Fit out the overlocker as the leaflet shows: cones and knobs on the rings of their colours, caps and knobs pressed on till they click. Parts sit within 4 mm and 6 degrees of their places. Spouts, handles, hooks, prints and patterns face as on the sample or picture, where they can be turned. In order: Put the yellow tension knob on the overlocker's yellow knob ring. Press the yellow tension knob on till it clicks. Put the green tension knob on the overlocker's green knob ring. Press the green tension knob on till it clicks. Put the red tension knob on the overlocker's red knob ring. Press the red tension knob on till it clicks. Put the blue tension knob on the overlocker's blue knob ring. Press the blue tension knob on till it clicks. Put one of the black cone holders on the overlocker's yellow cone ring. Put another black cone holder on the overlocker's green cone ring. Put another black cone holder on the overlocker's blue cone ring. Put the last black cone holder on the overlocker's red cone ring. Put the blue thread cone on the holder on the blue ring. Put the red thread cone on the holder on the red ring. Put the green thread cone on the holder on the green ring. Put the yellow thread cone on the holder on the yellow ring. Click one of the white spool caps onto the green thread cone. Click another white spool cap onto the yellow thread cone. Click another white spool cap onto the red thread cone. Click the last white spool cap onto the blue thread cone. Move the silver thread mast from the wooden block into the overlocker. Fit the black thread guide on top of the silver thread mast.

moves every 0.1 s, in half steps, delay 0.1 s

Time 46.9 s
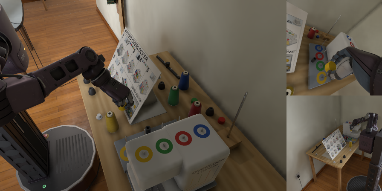C546 R479630367501600500595499470025t513520604i520557605m505557605r492536547l482535543e418573319

B504467525
B504472522
B503477519
B502483514
B502488509
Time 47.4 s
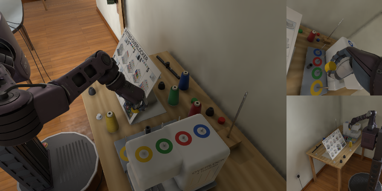C546 R490630364501600500598499478025t513520604i520557605m505557605r492536547l482535543e434573310

B501494505
hold
hold
hold
hold
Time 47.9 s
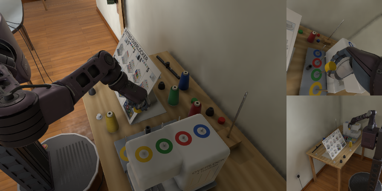C546 R491630364501600500598499479025t513520604i520557605m505557605r492536547l482535543e437573309

hold
hold
hold
R506482495500502500500
R518468487e495510494
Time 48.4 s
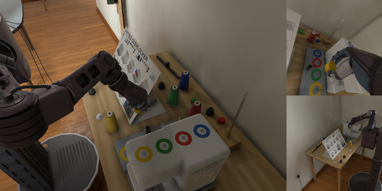C546 R491630364501600500598499479025t513520604i520557605m505557605r492536547l482535543e437573309

R531470481
R537482475500496500500
R527488469499486498500
R512488461499476498500
R496482446499474498500
